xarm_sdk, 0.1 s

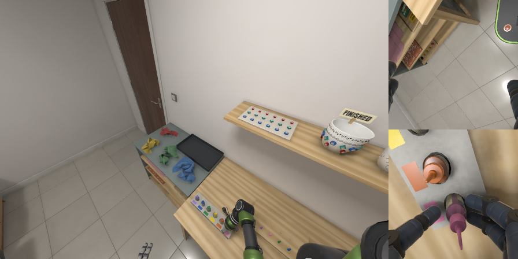R 332 -231 839, 2 -3 -100, 49 -87 4, 29, tips 0 -23 146, 12 22 146, -12 22 147. L 166 212 1011, 48 -5 -88, -87 8 -48, 126, tips 0 75 145, 12 -74 147, -12 -74 147. Base. Camera 115 -3 1845, 76 -3 -65, -4 -100 0
right.set_servo_cartesian([332.3, -231.4, 838.9, 177.6, -0.1, 29.1])
right.set_gripper_position(193)
right.move_thumb(0.0, -23.2, 145.7)
right.move_index(11.5, 22.5, 146.5)
right.move_middle(-11.5, 22.5, 146.7)
left.set_servo_cartesian([166.0, 211.9, 1011.4, -151.3, -0.1, -95.2])
left.set_gripper_position(850)
left.move_thumb(0.0, 75.2, 145.4)
left.move_index(11.5, -74.1, 146.5)
left.move_middle(-11.5, -74.1, 146.5)
base.move(0.0, 0.0, 0.0)

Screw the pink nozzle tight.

right.set_servo_cartesian([332.4, -231.4, 836.8, 177.6, -0.1, 29.1])
right.set_gripper_position(130)
right.move_thumb(0.0, -17.2, 145.7)
right.move_index(11.5, 17.5, 146.5)
right.move_middle(-11.5, 17.5, 146.7)
left.set_servo_cartesian([165.9, 211.9, 1011.4, -151.3, -0.1, -95.2])
